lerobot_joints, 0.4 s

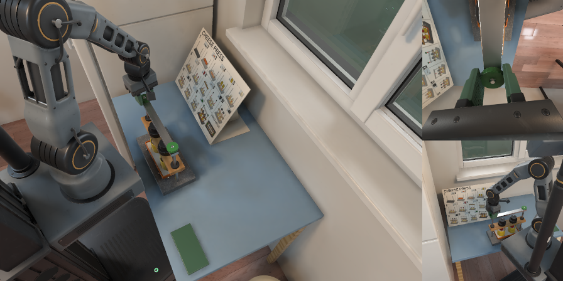R joints -23 9 131 0 39 117, 360 130 253, 0 0 -100, -100 6 0, 33. Torso joints 572. Base. Camera 44 -526 965, 42 41 -81, 73 -68 3
{"j1.pos": -23.4, "j2.pos": 9.4, "j3.pos": 131.4, "j4.pos": 0.0, "j5.pos": 39.3, "j6.pos": 117.0, "grip.pos": 35, "t1.pos": 572.1, "forward.pos": 0.0, "left.pos": 0.0, "turn_left.pos": 0.0}

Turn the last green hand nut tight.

{"j1.pos": -23.4, "j2.pos": 9.4, "j3.pos": 131.4, "j4.pos": 0.0, "j5.pos": 39.3, "j6.pos": 117.7, "grip.pos": 48, "t1.pos": 572.1, "forward.pos": 0.0, "left.pos": 0.0, "turn_left.pos": 0.0}
